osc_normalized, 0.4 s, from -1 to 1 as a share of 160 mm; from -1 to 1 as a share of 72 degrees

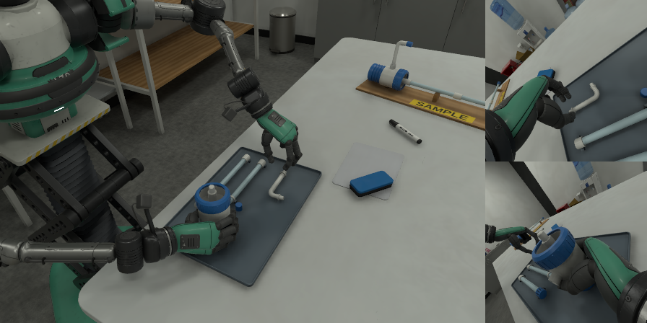R 492 33 52, -18 93 -33, 98 19 1, 43, tips 14 17 123, 22 75 124, 4 74 124, -12 79 121, -27 83 108. L 542 246 69, 0 1 -100, -100 0 0, 29, tips 15 -25 124, 23 -69 126, 6 -69 125, -10 -40 66, -21 -39 60. Base. Camera 858 -426 667, -42 66 -63, 86 51 -4

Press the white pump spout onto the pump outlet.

[0.000, 0.000, 0.000, 0.000, 0.000, 0.000, 0.42, 0.008, 0.000, 0.000, 0.000, 0.000, 0.000, 0.000, 0.000, 0.000, 0.000, 0.000, 0.000, 0.000, 0.000, 0.000, 0.003, -0.006, 0.000, 0.000, 0.000, 0.000, 0.37, 0.000, 0.000, 0.000, 0.000, 0.000, 0.000, 0.000, 0.000, 0.000, 0.000, 0.000, 0.000, 0.000, 0.000, 0.000, 0.000, 0.000, 0.000]
